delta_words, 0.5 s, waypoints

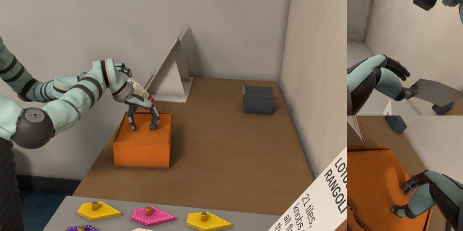R -82 471 1057, 4 100 1, 97 -4 22, 37, tips 13 14 104, 18 64 105, 3 62 105. L -149 379 1225, 91 36 22, -38 93 5, 26, tips 12 -20 104, 17 -59 105, 4 -59 106. Base. Camera 556, 1 38 92, 100 -2 0

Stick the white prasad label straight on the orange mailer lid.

R left 1 down 4 near 1 tipaway 0 open 37t500483500i500523498m500525499 L right 0 tipaway 0 open 1t500501501i500500500m500500500 B500500500
